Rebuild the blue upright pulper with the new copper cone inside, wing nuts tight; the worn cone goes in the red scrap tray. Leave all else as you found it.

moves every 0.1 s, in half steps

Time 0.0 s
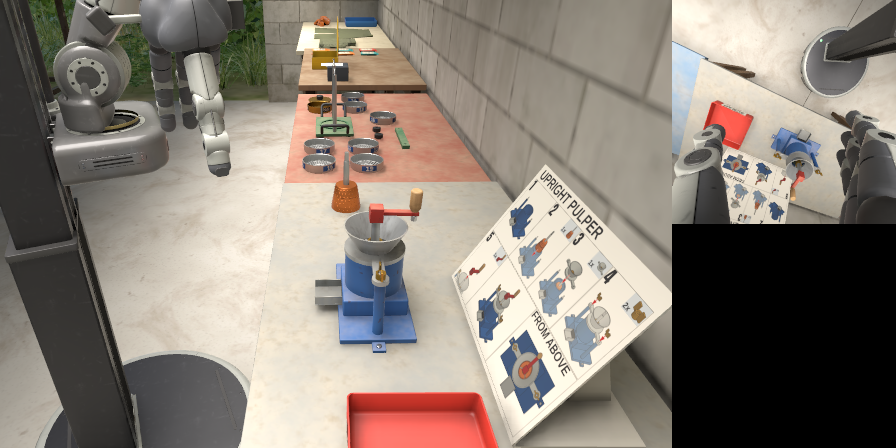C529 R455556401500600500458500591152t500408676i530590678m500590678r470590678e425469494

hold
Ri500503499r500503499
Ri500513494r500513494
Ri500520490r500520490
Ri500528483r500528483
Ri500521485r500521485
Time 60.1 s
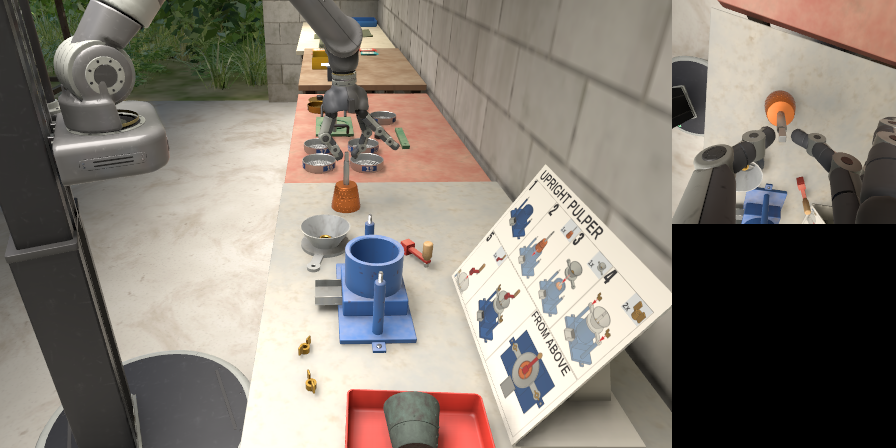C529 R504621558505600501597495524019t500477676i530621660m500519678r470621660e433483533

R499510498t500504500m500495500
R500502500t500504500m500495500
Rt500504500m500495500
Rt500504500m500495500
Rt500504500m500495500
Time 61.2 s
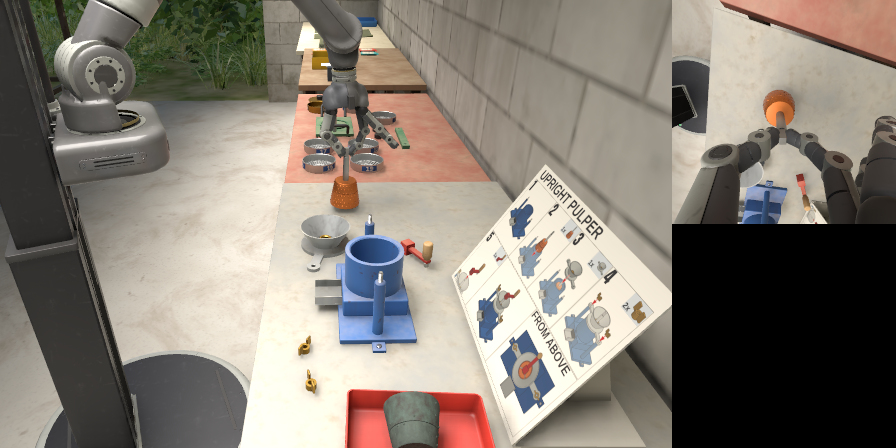C529 R504616556505600501597494524003t500484675i530617664m500510677r470616665e430481531

R504390459i500492506r500494505
R507386443498504501500i500492505r500493504e453458458
R510392424498506501500r500496503
R510402411
R512426398501506502500i500495503
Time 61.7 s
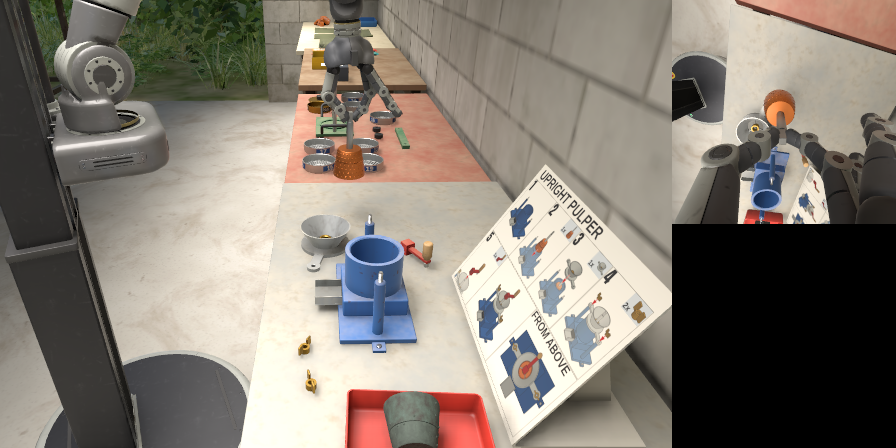C529 R506588539506600501598494521003t500484675i530606671m500510678r470606672e418470518

R514454391501508502500i500493504
R514478389498506501500
R514490389498506501500
R513496387498506501500
R513498387498506501500
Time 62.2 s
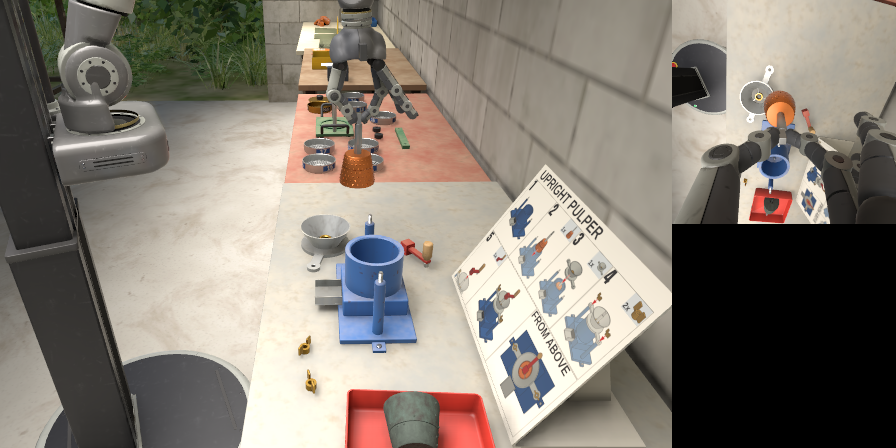C529 R510582508506600501599494515003t500484675i530599675m500510678r470608671e418467508

R512496390500506500500
R512494390500508500500
R513494387498508501500
R514496389497506499500
R511496394499506498500
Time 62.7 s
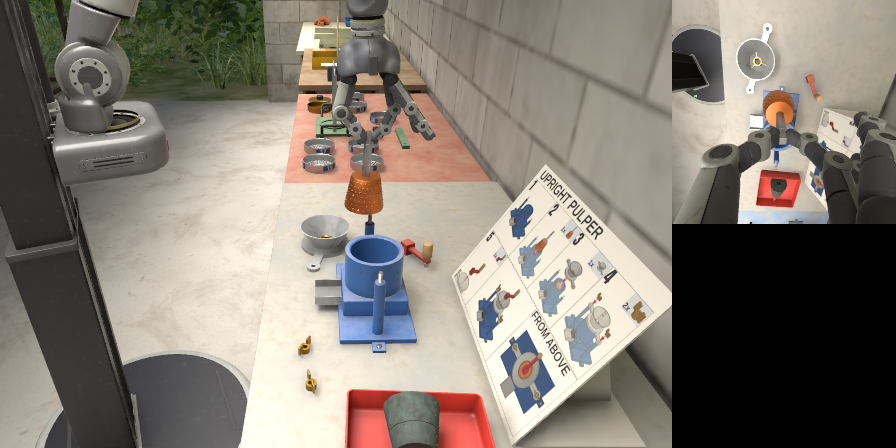C529 R514582477505600500600495508003t500484675i530599675m500510678r470608671e424469500

R509496401500506500500
R509498415498504501500
R508504431497504499500
R505512448499504498500
R503518463
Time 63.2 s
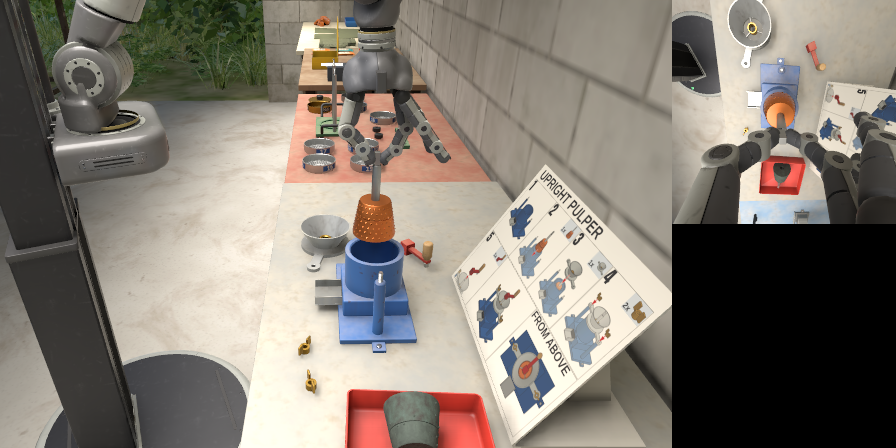C529 R516584455506600500600494504003t500484675i530599675m500510678r470608671e431473494

R503514476
R501508489
R499500498
hold
hold
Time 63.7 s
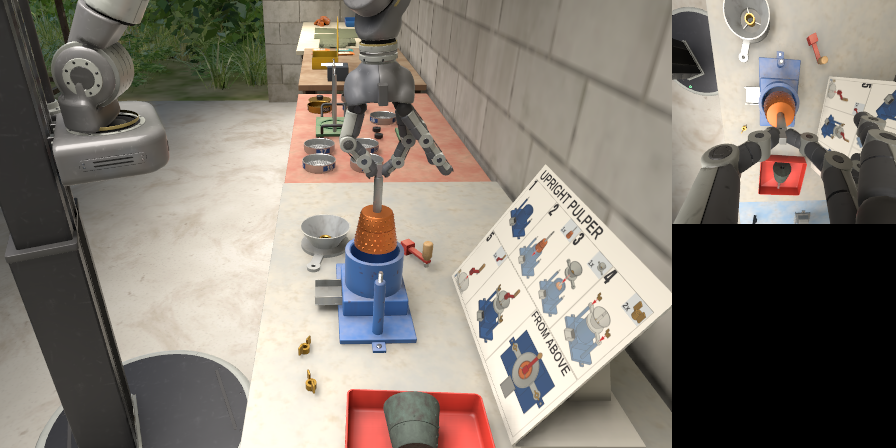C529 R517587452506600500600494504003t500484675i530599675m500510678r470608671e433474493

hold
hold
R498494501
hold
hold
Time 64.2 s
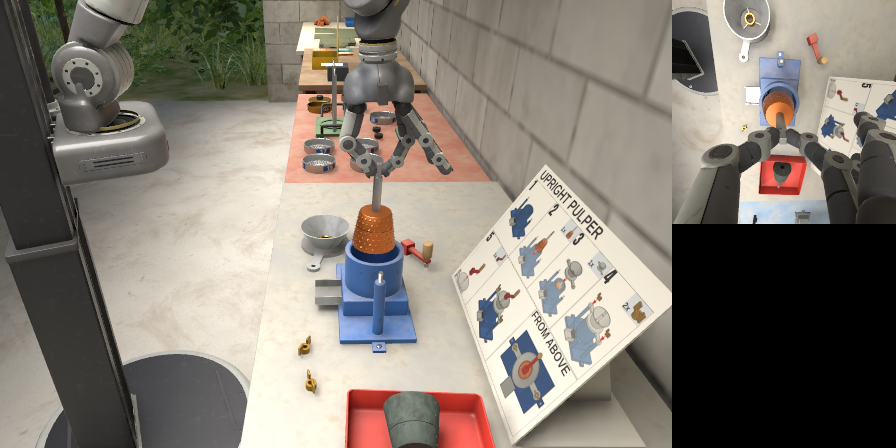C529 R516586452506600499600494504003t500484675i530599675m500510678r470608671e433474493

hold
R501502502500502500500
R498510501
R498528501
R500546500503500501500e526516502
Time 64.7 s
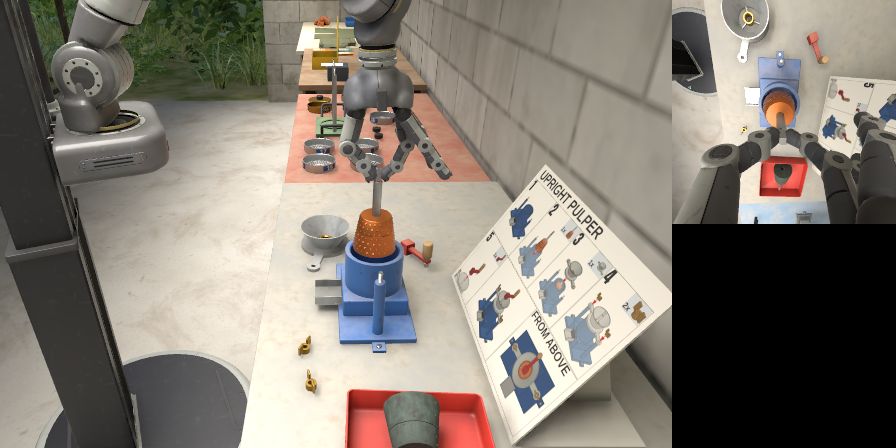C529 R516589452506600499600494503003t500484675i530599675m500510678r470608671e435475493

R500556500
R500556500500500500500
R498554501
R498548501
R497534499
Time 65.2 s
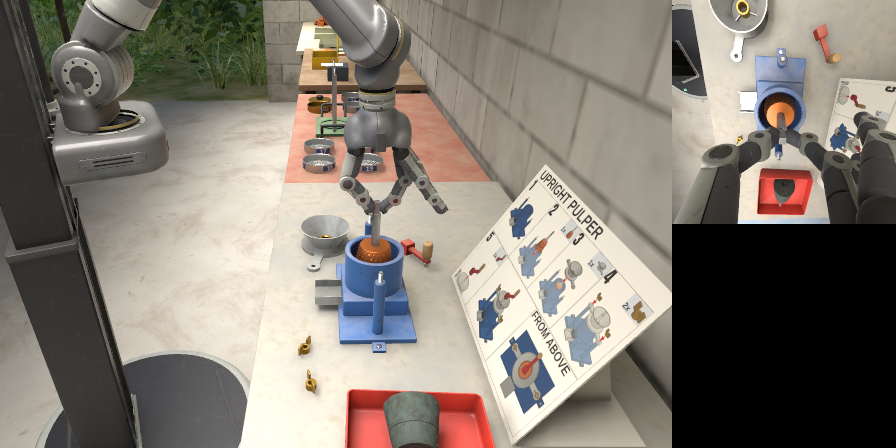C529 R517606452505600500600495503003t500484675i530599675m500510678r470608671e443480492

R497520499t500517493i500499500m500475487
R498508501t500506498m500491496
R499502503t500499500i500501500m500501500
Rt500498500i500501500m500502500
Rt500497500m500503500
